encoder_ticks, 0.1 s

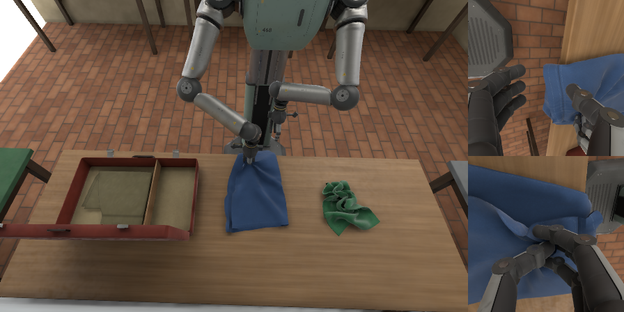R joints 49 25 -87 87 -71 -36 -34, 407 -93 48, 0 -1 -100, -100 0 0, 0, tips 0 2 139, 23 -8 139, 0 15 148, -23 -5 141. L joints 58 6 -124 114 -83 -62 31, 267 48 88, 34 0 -94, 94 0 34, 53, tips 0 36 145, 23 -34 147, 0 -35 146, -23 -34 147. Torso joints 939. Base. Camera 1019 -159 1100, -51 -1 -86, -3 100 1
2601,2328,1055,3043,1238,1635,1658,0,0,2,139,23,-8,139,0,15,148,-23,-5,141,2713,2112,640,3342,1102,1348,2403,53,0,36,145,23,-34,147,0,-35,146,-23,-34,147,939,0,0,2048

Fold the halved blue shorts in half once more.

2600,2335,1055,3047,1241,1636,1654,0,0,20,126,23,-9,139,0,-10,137,-23,-9,139,2713,2111,640,3342,1102,1348,2403,53,0,36,146,23,-35,147,0,-35,146,-23,-35,146,939,0,0,2048
